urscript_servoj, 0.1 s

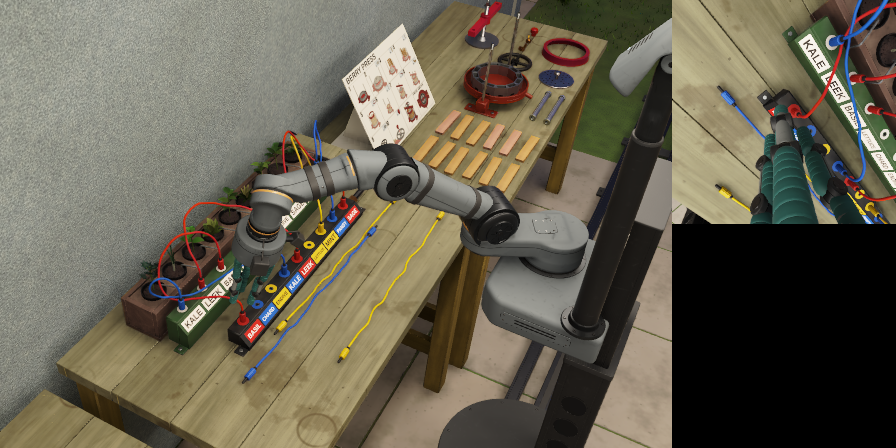R joints -29 -17 48 52 -31 80 -70, 594 437 184, 24 6 -97, 96 10 25, 28. Torso joints 754. Base. Camera -121 1398 1417, 35 -67 -66, -87 -49 3
servoj([-0.5065, -0.3035, 0.8389, 0.9147, -0.5382, 1.3925, -1.2272])
rq_move(200)
set_torso([0.754])
set_base([0.000, 0.000, 0.0000])

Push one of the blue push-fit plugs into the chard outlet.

servoj([-0.5270, -0.2291, 0.8914, 0.8283, -0.4703, 1.5667, -1.2164])
set_base([0.000, 0.000, -0.0005])
